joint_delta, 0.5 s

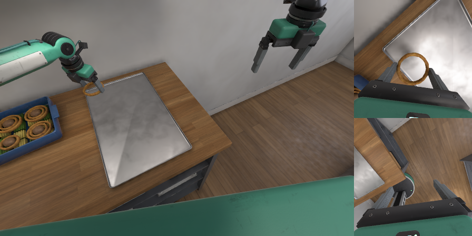R joints -20 131 24 114 125 -73 35, 489 -351 296, 0 0 -100, 0 -100 0, 110. L joints 88 44 -94 81 88 -75 9, 709 284 98, 13 -9 -99, -48 -87 1, 86. Torso joints 654. Base. Camera 129 -11 577, 60 -8 -80, -14 -99 0

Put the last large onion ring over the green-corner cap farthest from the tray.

R499501500499500500500500 L502664493606506504441499
